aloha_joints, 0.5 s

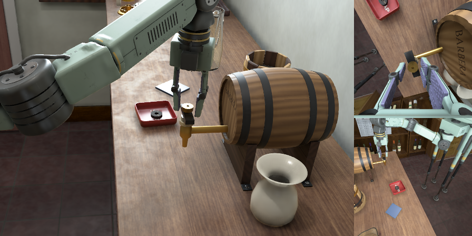R joints 53 108 -77 72 -76 107 -30, 787 -149 173, 0 0 -100, 80 -60 0, 36. Torso joints 581. Camera 387 -866 637, 39 76 -52, 90 -43 6
[0.923, 1.879, -1.346, 1.251, -1.334, 1.873, -0.532, 0.30, 0.581]

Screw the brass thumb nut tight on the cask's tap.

[0.923, 1.880, -1.346, 1.251, -1.334, 1.873, -0.533, 0.00, 0.581]
